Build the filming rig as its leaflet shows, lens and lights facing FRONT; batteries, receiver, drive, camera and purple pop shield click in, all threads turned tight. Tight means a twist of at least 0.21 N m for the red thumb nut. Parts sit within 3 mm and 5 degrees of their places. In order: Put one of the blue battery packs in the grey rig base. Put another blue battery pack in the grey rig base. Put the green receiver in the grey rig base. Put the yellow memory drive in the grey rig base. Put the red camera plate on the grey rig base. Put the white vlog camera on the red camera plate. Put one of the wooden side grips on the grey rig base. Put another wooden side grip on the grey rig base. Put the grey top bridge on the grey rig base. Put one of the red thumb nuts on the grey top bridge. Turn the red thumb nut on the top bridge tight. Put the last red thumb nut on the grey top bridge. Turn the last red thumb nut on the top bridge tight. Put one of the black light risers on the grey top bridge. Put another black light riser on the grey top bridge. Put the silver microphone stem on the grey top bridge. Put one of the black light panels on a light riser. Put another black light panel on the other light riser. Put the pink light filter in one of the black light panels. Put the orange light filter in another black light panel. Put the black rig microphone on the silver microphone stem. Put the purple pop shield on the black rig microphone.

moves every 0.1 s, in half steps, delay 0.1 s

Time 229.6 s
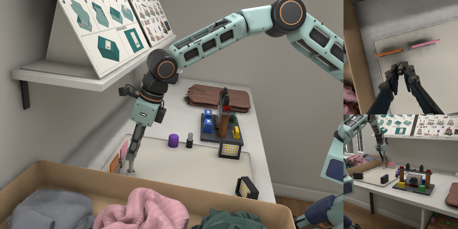C522 R481606439476597505515499599013e576504456

hold
R501498503
R508484512499502502500
R517468525499504502500
R535462549500506500500
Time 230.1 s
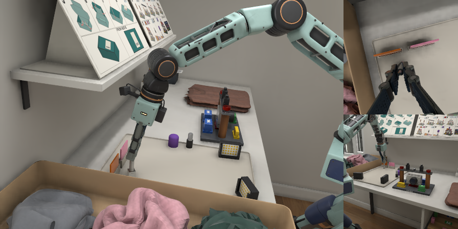C522 R482605440476597505516499599013e577503457

R550466568500508500500
R558468581500510500500
R562470587500510500500e556450542
R561474584500510500500e557456539
R562474587500512500500e558458532
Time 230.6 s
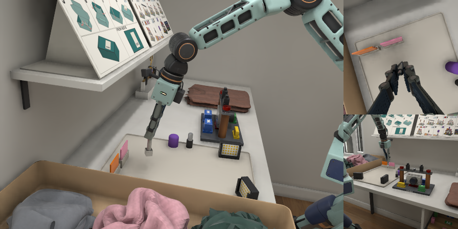C522 R495595459474596506523500597013e590488466

R561472584500512500500e557462525
R559472583503510499500e556466521
R561472584503510499500
R561472584502512501500
R559472583500512500500
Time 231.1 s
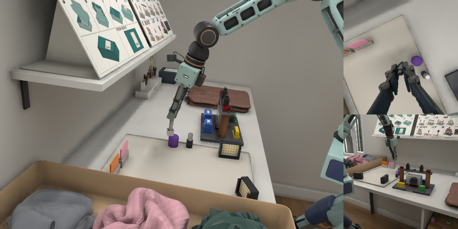C522 R512588482474596510533499594013e607478473

R561472584500510500500
R563472585502510501500
R564470583502512501500
R563470580501512498500
R563472580501510498500
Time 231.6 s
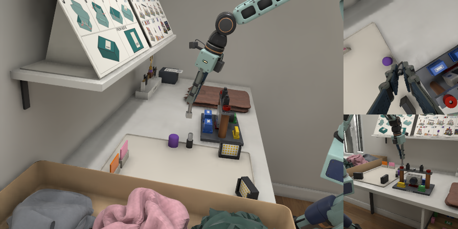C522 R529580506474596513543500590013e622471476

R565472579500510500500
R570470579500512500500
R573470572501512498500
R577470567500512496500
R580472557498510495500
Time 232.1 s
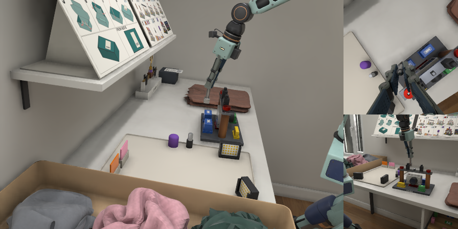C522 R548572527476596515553500585013e633467476

R577478548498510495500
R560494531498508495500
R537508516499506497500
R516510507499502497500
hold
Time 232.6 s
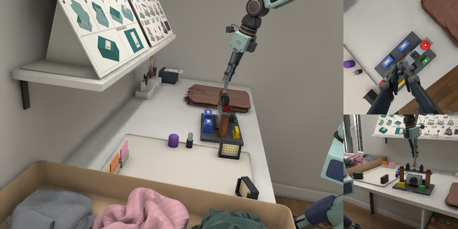C522 R565568538480597515559500581013e639465474

hold
hold
R499502497502502501500
R499506497
R499510497
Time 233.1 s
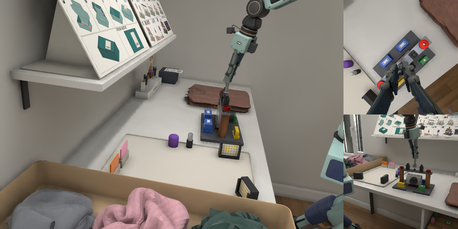C522 R566569538481597515560499580013e639465474

R501510498
R500510500
R500510500
R500512500
R500512500
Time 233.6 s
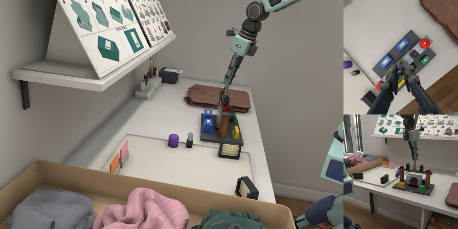C522 R566572538481597516560499580013e639466475

R500512500
R500512500
R500508500
hold
R500502500
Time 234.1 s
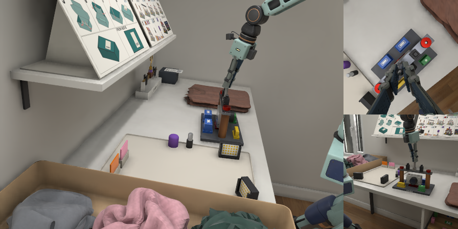C522 R566575538481597516560499580013e638466476

hold
hold
R500502500500502500524
hold
hold
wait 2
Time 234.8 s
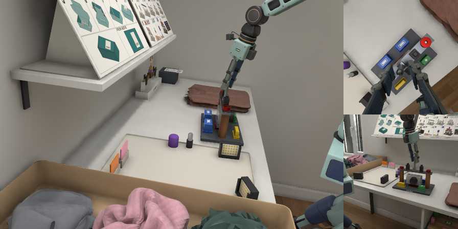C522 R566575538481597516561499580037e638466476

hold
R500490500
R501466498
R504444495499498497500
R509434491498498495500
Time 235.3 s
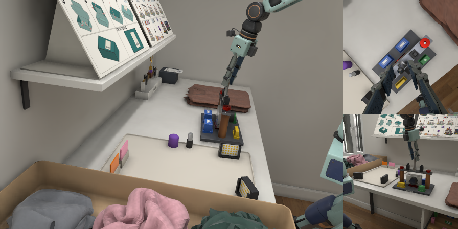C522 R566570538481597516560499580037e639465474

R514444482496496494500
R521474463493492490500
R518510445490488487500
R507540424490482487500
R499556414492478488500
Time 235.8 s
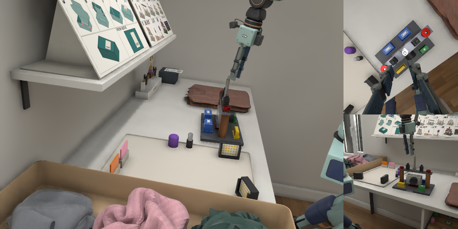C522 R570563528488599509554498584037e641463468

R493564412493476490500e493500506
R489568412495476491500
R490566414495476491500
R486566413496474494500
R485568415497474497500
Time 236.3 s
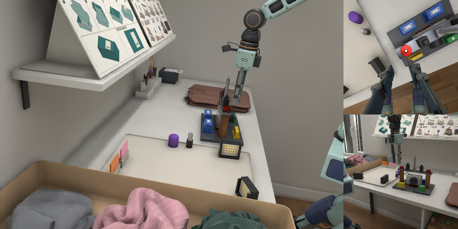C522 R568581503496600503533498594037e638464468

R486568419497476497500
R485570421498476495500
R484566432497478497500
R490556454498486499500
R495540476498492499500
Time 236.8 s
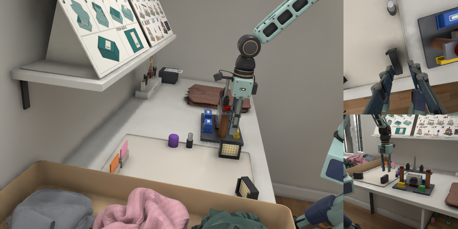C522 R564600483500600501511499599037e627468473

R500520491
hold
hold
hold
R498508499
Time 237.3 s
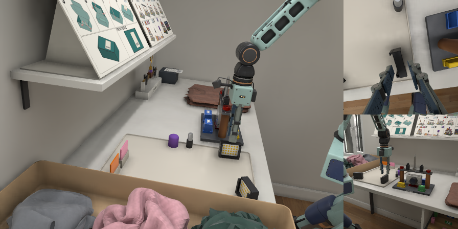C522 R564604481500600500509500600037e623470475

R497516497
R499526497
R500534500
R500536500
R500530500
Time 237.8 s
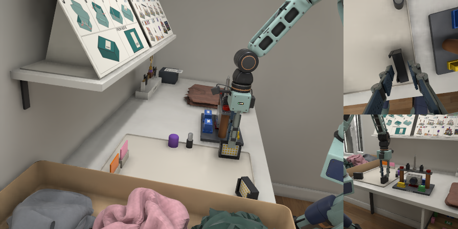C522 R564610480500600500509500600037e619472477

R500516500
R500504500
hold
hold
R500500500500500500473
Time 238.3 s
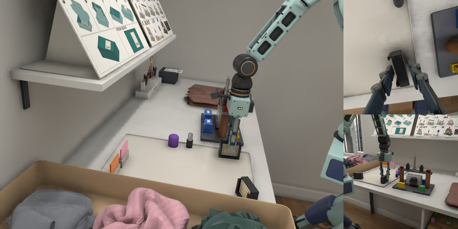C522 R564613480500600500509500600037e617474479

hold
hold
hold
hold
hold
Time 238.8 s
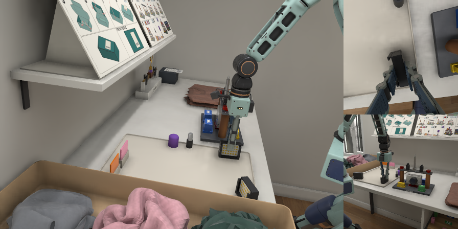C522 R564613480500600500509500600021e617474479

R500496500500498500500
R502478505500492500500
R501456512500486500500
R504438526500470500500
R505428537500456500500
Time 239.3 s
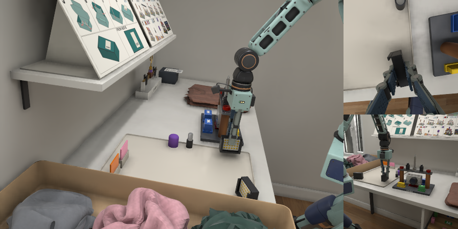C522 R564607482500600500500500600021e621472478

R505426544500450500500
R506430544501448498500
R506432546501448498500e539490500
R505432548500448500500
R502434549500448500500
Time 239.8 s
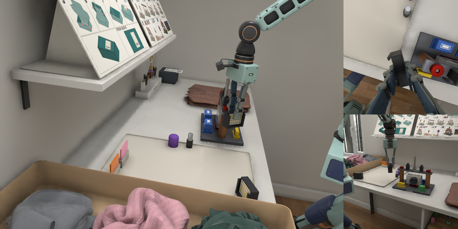C522 R566587494500600501454500589021e634467476

R501436551501448498500
R500440555501448498500
R498442558500446500500
R497444560500446500500
R496444562500448500500
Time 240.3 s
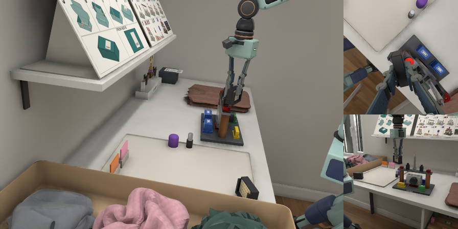C522 R566570509500600500417500556021e640466478

R495444561500450500500
R496448557500452500500
R497464547501462498500
R496486533502472501500
R498518519502484501500
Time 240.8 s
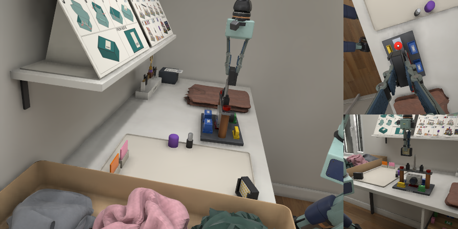C522 R565557524501600500401501516021e641469486

R501542507
R499552502
R498544499500500500500
R501524498
R501508498
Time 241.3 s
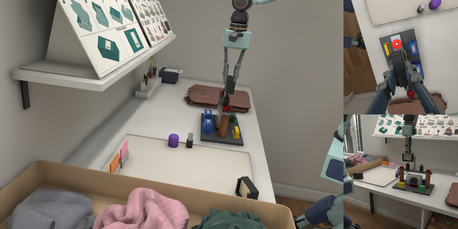C522 R564567526501600501401501511021e640472490

hold
hold
hold
R500504500
R500508500
R500510500
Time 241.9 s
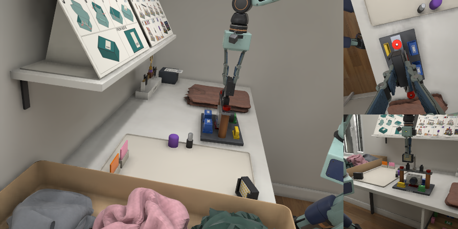C522 R564568526501600501401501511021e640472490

R500510500e505506509
R500510500e505506509
R500508500
R500508500
R500510500
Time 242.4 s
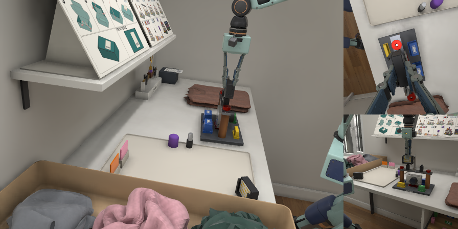C522 R564571526501600501401501512021e640473492

R500512500
R501510498
hold
R500500500
hold
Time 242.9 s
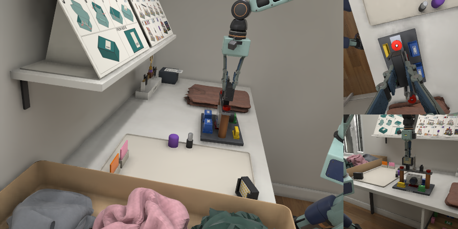C522 R565573526501600501401501511021e640473493

hold
R500500500499500502516
hold
hold
hold
hold
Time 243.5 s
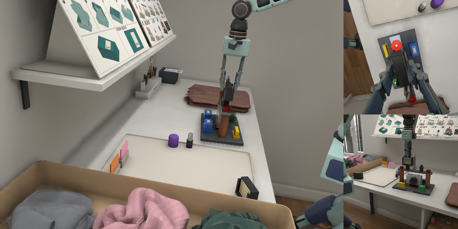C522 R564573526500600500401500511037e640473493

hold
R500488500
R500464500
R499452493
R499456482
R495470458498496499500
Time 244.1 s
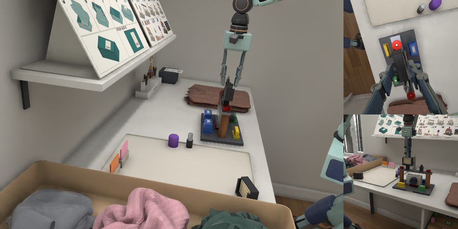C522 R564567525500600500401500511037e641472490

R493490427498494499500
R490508404498492499500
R491522397498492499500
R491534397498490499500
R491540397496490500500
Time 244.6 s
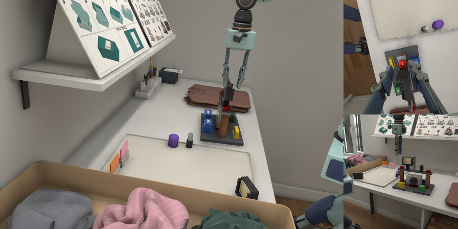C522 R563566505500600500400500506037e641467480

R493542403497492501500
R497544404498492499500
R497546403498492499500
R499546403497492501500
R502546402497492501500
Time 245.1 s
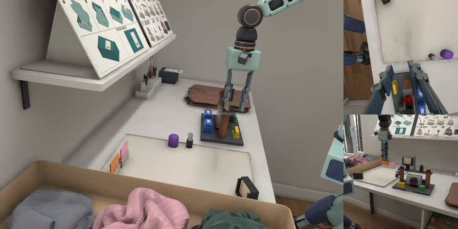C522 R561578478501600498400501497037e637466474

R503544400500492500500
R505544401500492500500
R506540402500492500500
R509540401499492502500
R510540399500492500500e452512490
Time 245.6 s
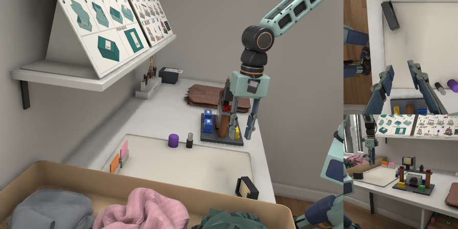C522 R562590450501600499401501490037e628467471

R511538402502492501500e446516485
R508538403502492501500
R510536419500494500500
R506534442499496502500
R503524469
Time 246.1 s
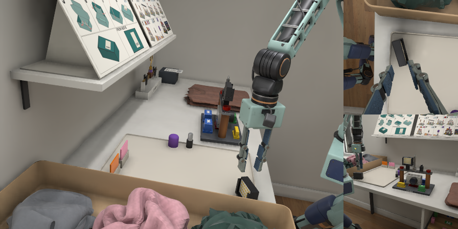C522 R565601424501600501402501483037e613471465

R501510487
hold
hold
hold
R500508500
